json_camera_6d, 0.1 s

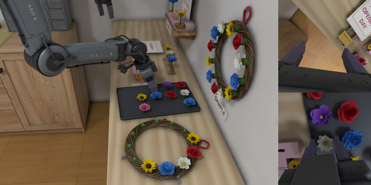R 63 -30 1020, 36 69 63, 17 62 -77, 47. L -191 -456 1320, 15 78 61, 64 39 -66, 94. Base. Camera 644, 0 -78 -62
{"right": {"position": [0.063, -0.030, 1.020], "rotation": [0.917, -0.385, -0.100, 0.174, 0.615, -0.769], "gripper": 0.047}, "left": {"position": [-0.191, -0.456, 1.320], "rotation": [0.750, -0.491, 0.444, 0.644, 0.390, -0.657], "gripper": 0.094}, "base": [0.000, 0.000, 0.000]}

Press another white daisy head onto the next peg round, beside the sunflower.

{"right": {"position": [0.063, -0.029, 1.021], "rotation": [0.918, -0.385, -0.100, 0.174, 0.615, -0.769], "gripper": 0.042}, "left": {"position": [-0.191, -0.456, 1.320], "rotation": [0.750, -0.490, 0.444, 0.644, 0.391, -0.658], "gripper": 0.094}, "base": [0.000, 0.000, 0.000]}
